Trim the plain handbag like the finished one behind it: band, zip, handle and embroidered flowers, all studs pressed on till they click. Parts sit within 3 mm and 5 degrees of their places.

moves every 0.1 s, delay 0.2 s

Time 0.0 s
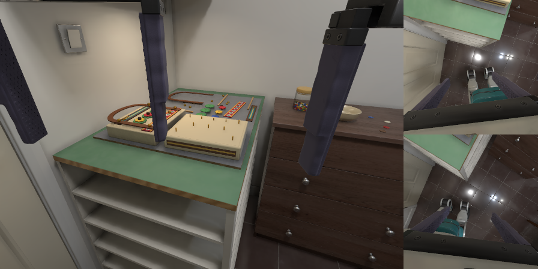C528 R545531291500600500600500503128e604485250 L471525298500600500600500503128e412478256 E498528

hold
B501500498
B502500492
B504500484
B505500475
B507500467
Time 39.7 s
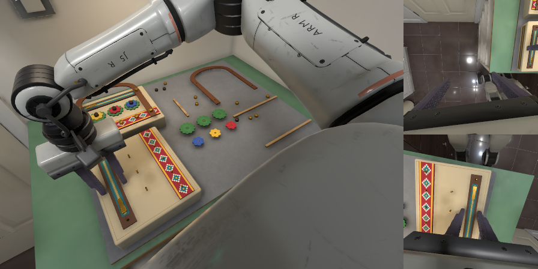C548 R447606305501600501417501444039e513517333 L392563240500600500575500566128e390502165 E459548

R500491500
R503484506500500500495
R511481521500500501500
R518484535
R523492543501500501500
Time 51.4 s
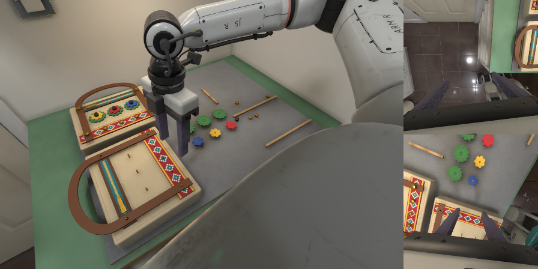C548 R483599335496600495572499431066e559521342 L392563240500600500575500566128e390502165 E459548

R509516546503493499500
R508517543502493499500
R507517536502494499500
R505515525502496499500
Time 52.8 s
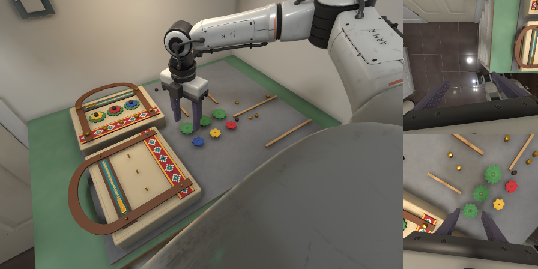C548 R489612362500600500581500442066e559527343 L392562240500600500575500566128e390502165 E459548

R500511501
R500511500
R500508500
R500504500
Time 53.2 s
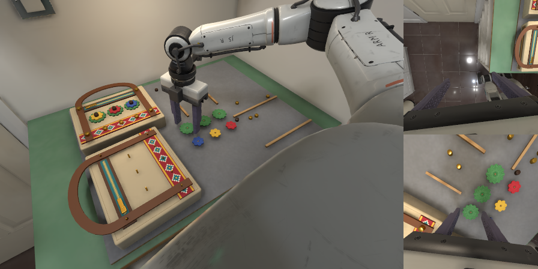C548 R488616362500600500582500443066e558529343 L392562240500600500575500566128e390501165 E459548

R500502500
hold
hold
R500500500500500500460
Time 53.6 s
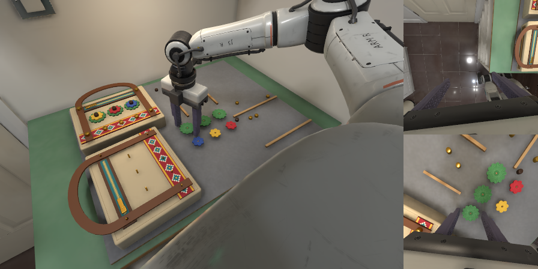C548 R488617362500600500582500443066e558530343 L392562240500600500575500566128e390502165 E459548

R500500500500500500460
R500500500500500500460
R500500500500500500460
R500500500500500500490
R500500500500500500490
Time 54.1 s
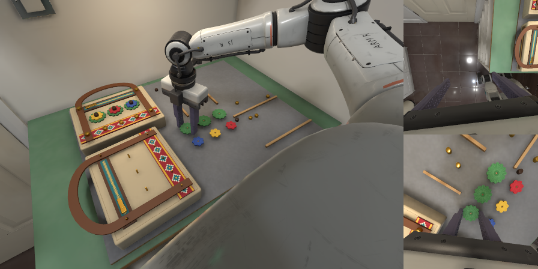C548 R488617362500600500582500443046e558530343 L392562240500600500575500566128e390502165 E459548

R500500500500500500490
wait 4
R500492500
R499482497500497500500
R494473484500487500500e500487499
R490469470500477500500e499482498
R488468462500472500500e497483498
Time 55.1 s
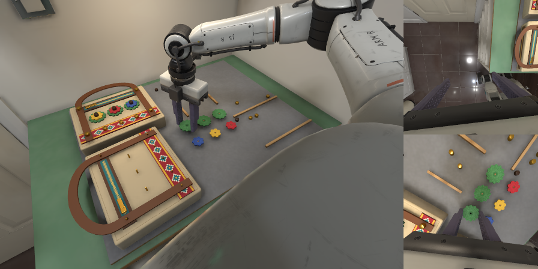C548 R487610359500600500587500450046e559527343 L392563240500600500575500566128e390502165 E459548

R487472459499470499500e492488499
R486483458499469499500
R486494459500468500500
R486499459499468500500
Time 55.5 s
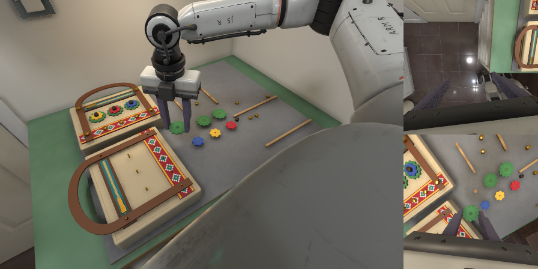C548 R481598342500600500600500493046e556521342 L392562240500600500575500566128e390501165 E459548

R486499458499468500500
R486499458499469500500
R486500458500469500500e476495499
R486500459500468500500e472494497
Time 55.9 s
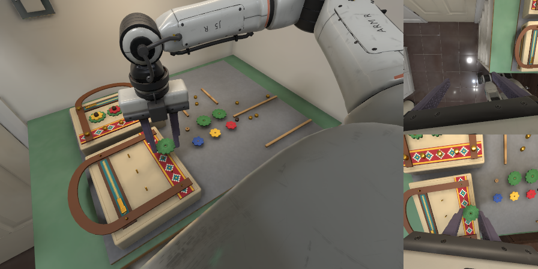C548 R475598324500600500591500540046e547520343 L392562240500600500575500566128e390501165 E459548

R486500460499469500500
R488502464499473500500
R490505471500478500500
R494507483500487500500
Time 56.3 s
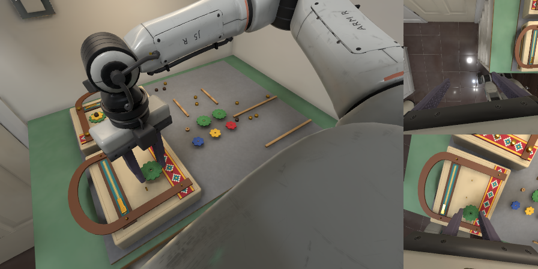C548 R469598306500600500564499577046e534519341 L392563240500600500575500566128e390502165 E459548

R498507494
R500505499
hold
R500501500
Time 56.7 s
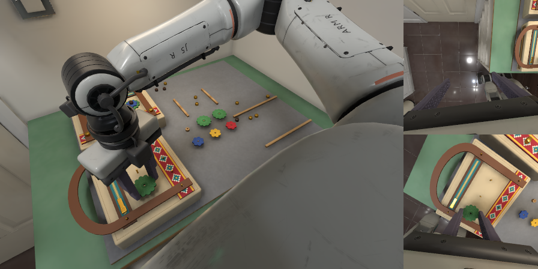C548 R468601302500600501555499584046e530520340 L392563240500600500575500566128e390502165 E459548

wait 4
R500500501
R501500501500500499500
R501501501
R500503501500500499500
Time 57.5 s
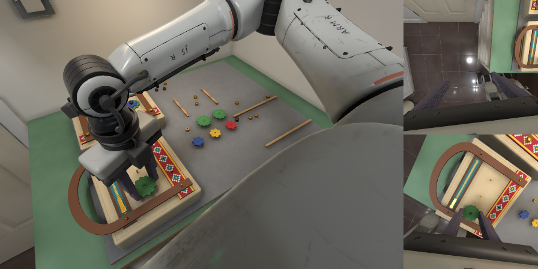C548 R468601302500600501555499584046e530520341 L392563240500600500575500566128e390502165 E459548

R500504500
R500505500
R500505500
R500505500
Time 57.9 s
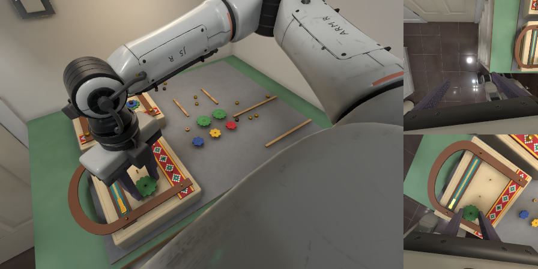C548 R468603302502600500555499584046e530521341 L392563240500600500575500566128e390502165 E459548

R500505500
R500506500
R500506500
R500505500
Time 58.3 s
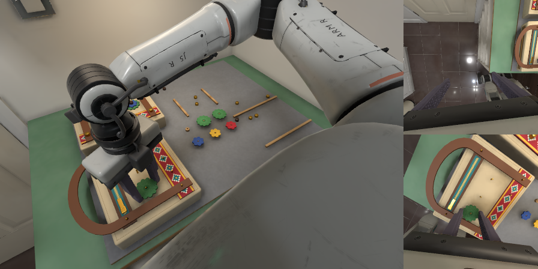C548 R468605302502600500555499584046e529522341 L392563240500600500575500566128e390502165 E459548

R500503501
hold
hold
R500500500500500500500
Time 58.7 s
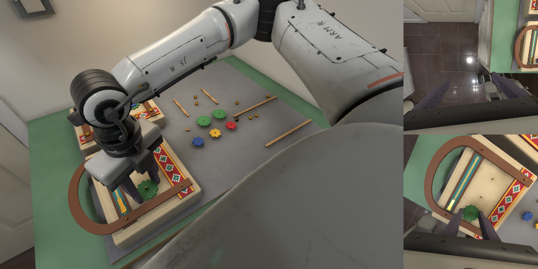C548 R468606302501600500555499584046e529523341 L392562240500600500575500566128e390502165 E459548

hold
hold
hold
R500500500500500500514
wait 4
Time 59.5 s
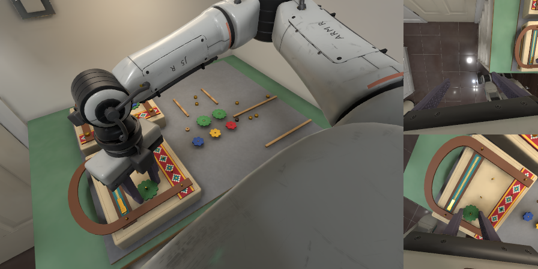C548 R468606302501600500555499584052e529523341 L392562240500600500575500566128e390502165 E459548

hold
R500497500
R500491500
R503485507500504499506
R511482522500514499500
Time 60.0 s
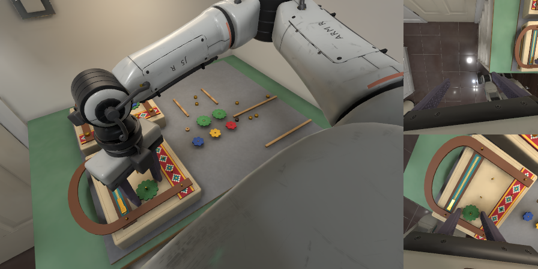C548 R468605302501600500555499584060e530522341 L392563240500600500575500566128e390502165 E459548

R517485536500524500500
R522492544500530501500
R524498547500531501500
R524500547501532500500e537500500
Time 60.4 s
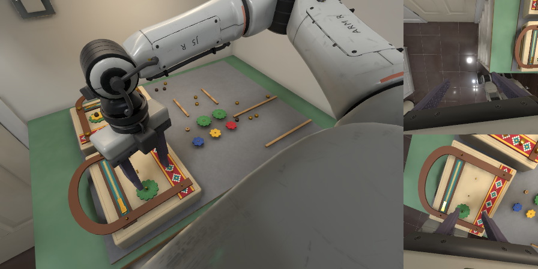C548 R473599313501600499574499567066e543521343 L392563240500600500575500566128e390502165 E459548

R524501547501532499500
R523501547500532500500
R523504547500531500500
R524509547501531500500
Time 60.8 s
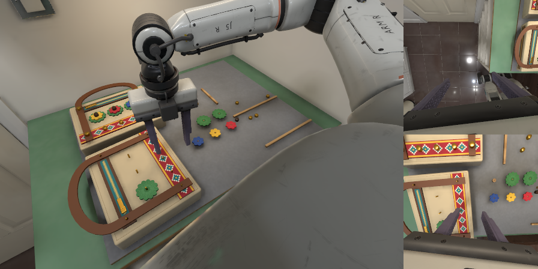C548 R484599334501600499597500524066e560522342 L392562240500600500575500566128e390502165 E459548

R523513547501531500500
R522514546501531500500
R522515544501529499500e510504498
R520514540501526499500e505503499
